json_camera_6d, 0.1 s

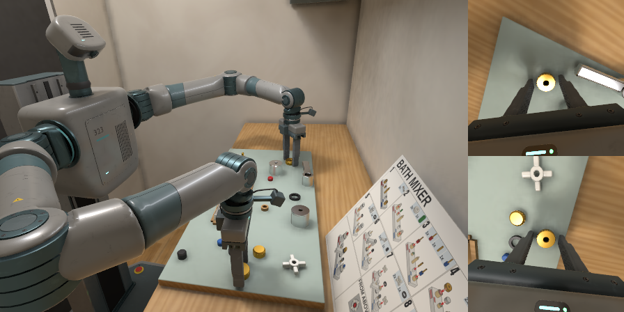R 16 266 662, 6 90 42, -16 43 -89, 60. L 236 16 1170, 6 90 42, 35 38 -86, 60. Base. Camera 556, -5 -91 -42
{"right": {"position": [0.016, 0.266, 0.662], "rotation": [0.985, 0.019, -0.171, -0.162, 0.425, -0.890], "gripper": 0.060}, "left": {"position": [0.236, 0.016, 1.170], "rotation": [0.934, -0.199, 0.296, 0.352, 0.379, -0.856], "gripper": 0.060}, "base": [0.000, 0.000, 0.000]}

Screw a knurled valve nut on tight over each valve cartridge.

{"right": {"position": [0.016, 0.266, 0.662], "rotation": [0.985, 0.019, -0.171, -0.163, 0.425, -0.890], "gripper": 0.036}, "left": {"position": [0.236, 0.017, 1.171], "rotation": [0.934, -0.198, 0.296, 0.352, 0.379, -0.856], "gripper": 0.036}, "base": [0.000, 0.000, 0.000]}
